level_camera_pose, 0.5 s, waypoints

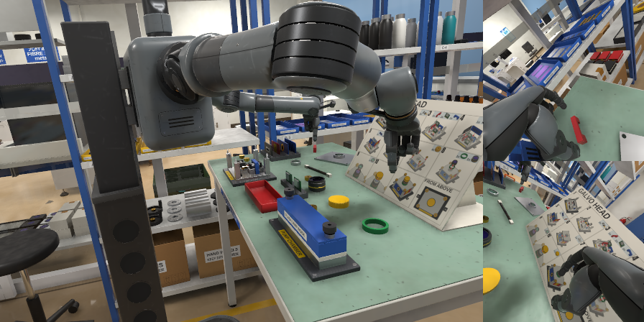R 370 247 724, -1 100 -1, 66 1 75, 23, tips 17 19 124, 26 73 125, 6 44 75, -13 40 67. L 314 303 1377, 0 100 -1, -14 -1 -99, 46, tips 17 -4 123, 27 -89 125, 6 -44 75, -13 -40 67. Base. Camera 377, -2 28 96, 100 8 0
R592562431499600499566501575023t500500500i500500500m500500500r500500500 L578576594500600499486499401046t500500500i500500500m500500500r500500500 B500500500

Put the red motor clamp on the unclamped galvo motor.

Rm500500499 L578588596500600500488500401047
